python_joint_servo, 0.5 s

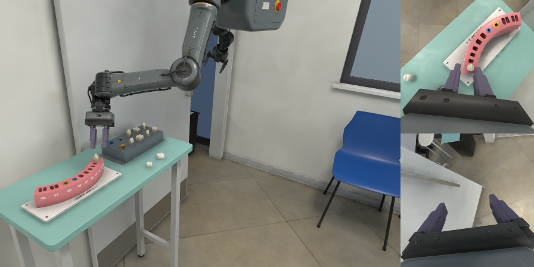R joints 85 35 -126 132 -84 -58 77, 361 -243 264, 51 -19 -84, -77 -53 -35, 94. L joints -18 26 36 83 -54 -89 -25, 182 645 117, -36 37 -86, 71 70 0, 31. Torso joints 695. Base. Camera -683 1120 618, 57 -70 -42, -76 -65 6
right.servo_j([1.487, 0.618, -2.203, 2.312, -1.464, -1.006, 1.342])
right.gripper.move(0.094)
left.servo_j([-0.307, 0.453, 0.633, 1.450, -0.949, -1.562, -0.434])
left.gripper.move(0.031)
torso.move(0.695)
base.move(0.000, 0.000, 0.000)

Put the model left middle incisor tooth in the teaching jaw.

right.servo_j([1.487, 0.617, -2.203, 2.312, -1.464, -1.007, 1.343])
left.servo_j([-0.397, 0.309, 0.497, 1.766, -1.017, -1.655, -0.403])
left.gripper.move(0.032)
